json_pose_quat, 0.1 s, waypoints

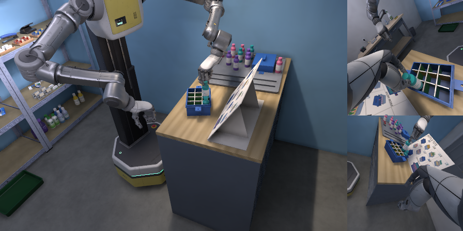R 551 -327 981, 0 0 -100, 34 94 0, 31, tips 13 18 134, 16 83 135, 7 47 80, -11 44 71. L 590 80 997, 0 -3 -100, 16 99 -3, 7, tips 16 -36 134, 17 -68 135, 7 -49 68, -11 -47 60. Base. Camera 1272 -845 1700, -56 54 -62, 75 66 -11
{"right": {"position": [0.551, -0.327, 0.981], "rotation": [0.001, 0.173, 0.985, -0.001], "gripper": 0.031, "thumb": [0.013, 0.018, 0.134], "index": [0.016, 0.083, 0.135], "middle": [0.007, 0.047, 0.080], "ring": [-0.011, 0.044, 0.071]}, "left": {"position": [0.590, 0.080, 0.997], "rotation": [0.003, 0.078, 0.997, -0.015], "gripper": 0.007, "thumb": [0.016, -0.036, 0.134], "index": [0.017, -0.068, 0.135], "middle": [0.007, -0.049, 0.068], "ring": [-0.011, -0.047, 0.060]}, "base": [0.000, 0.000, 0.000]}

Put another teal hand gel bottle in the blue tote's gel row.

{"right": {"position": [0.551, -0.326, 0.981], "rotation": [0.000, 0.171, 0.985, 0.000], "middle": [0.007, 0.048, 0.079], "ring": [-0.011, 0.043, 0.070]}, "left": {"position": [0.590, 0.080, 0.942], "rotation": [0.001, 0.075, 0.997, 0.002], "gripper": 0.000, "thumb": [0.019, -0.059, 0.124], "index": [0.021, -0.046, 0.126], "ring": [-0.011, -0.046, 0.061]}, "base": [0.000, -0.001, -0.001]}
